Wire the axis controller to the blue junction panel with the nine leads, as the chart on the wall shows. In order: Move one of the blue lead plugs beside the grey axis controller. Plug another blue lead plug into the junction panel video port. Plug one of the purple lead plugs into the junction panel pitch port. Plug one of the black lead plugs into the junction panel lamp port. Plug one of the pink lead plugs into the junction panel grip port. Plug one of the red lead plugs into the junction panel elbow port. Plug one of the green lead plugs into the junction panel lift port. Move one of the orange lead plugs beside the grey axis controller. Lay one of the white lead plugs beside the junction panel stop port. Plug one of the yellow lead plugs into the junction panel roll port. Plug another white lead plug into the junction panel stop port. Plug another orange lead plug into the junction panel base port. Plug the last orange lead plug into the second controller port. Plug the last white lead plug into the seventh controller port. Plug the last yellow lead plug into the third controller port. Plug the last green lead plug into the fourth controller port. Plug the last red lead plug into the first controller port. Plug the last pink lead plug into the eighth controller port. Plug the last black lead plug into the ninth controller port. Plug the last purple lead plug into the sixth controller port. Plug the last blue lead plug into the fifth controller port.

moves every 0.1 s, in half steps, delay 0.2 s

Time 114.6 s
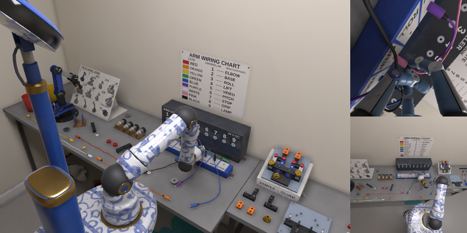C532 R534740557529531590508405530015t500529602i509502643m491502643e512642478

Rt500500501i506504502m493504502
Ri500502503m499502503
Ri497500503m503501503
Ri496499502
hold
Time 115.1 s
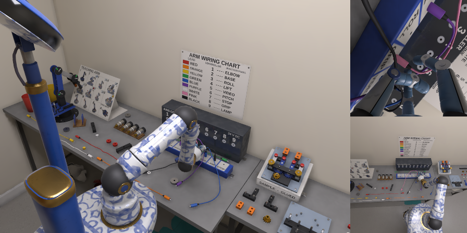C532 R534740557529531590508405530029t500528602i517508645m482508645e512642478

Ri498500501
Rm501500501
hold
hold
R490482475
R476466451500498500500
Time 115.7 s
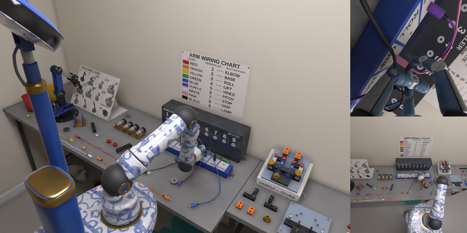C532 R534740557529531590508405530024t500528603i514508647m486508647e512642478

R456464452494494499500
R435470464487488499500
R406474479474474493500
R383478487461464488500
R373482491452460482500
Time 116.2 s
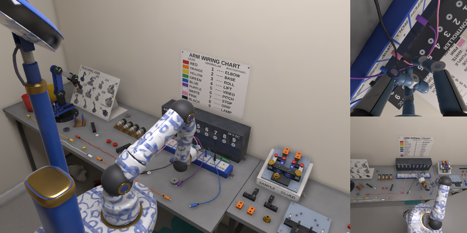C532 R521733547523538590505408538024t500528603i513508647m486508647e505627474

R373488494447458478500
R380494494446460476500
R392498493447464475500
R403500495447468475500
R410502498447470475500
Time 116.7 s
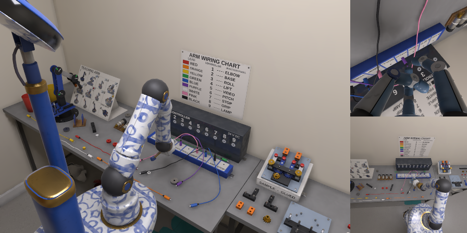C532 R487730544504573569469436570024t500528603i513508647m486508647e476608473

R415504499447472475500
R421506500448474477500
R425508500448476477500
R430510499448476477500
R431512501448476477500
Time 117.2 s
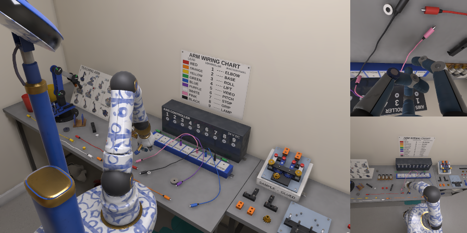C532 R464733542510595529439483577024t500528603i513508647m486508647e451607478

R435516503448478480500
R433530501449482481500
R437546499456484484500
R457558500472490490500
R483560500488496496500
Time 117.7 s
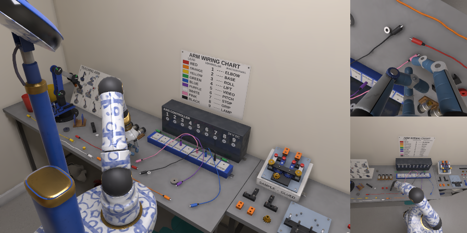C532 R447737541525596489426526562024t500528603i513508647m486508647e440619491

R496536498497498499500
R499510498
hold
hold
R503512483500488500500
